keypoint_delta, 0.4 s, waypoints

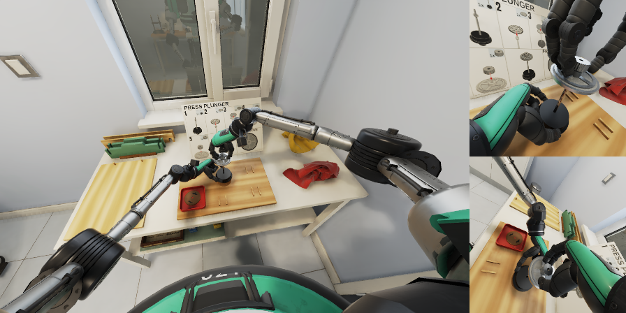R -49 480 437, 1 100 0, -99 1 14, 32, tips 15 24 124, 24 70 125, 6 71 126, -10 40 66, -21 39 58. L -62 608 441, 76 65 -8, -10 0 -99, 41, tips 16 -8 124, 16 -83 125, 6 -45 63, -10 -43 56, -22 -41 51. Base. Head -9 47. Camera 1434, 0 74 67, 100 0 0

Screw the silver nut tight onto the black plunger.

R500500503494501539502500462t500500500i500500499m500500500r500500500l500500501 L501506499501500515498500484t498467494i503533493m500501500r500501500l500500500 B500500500
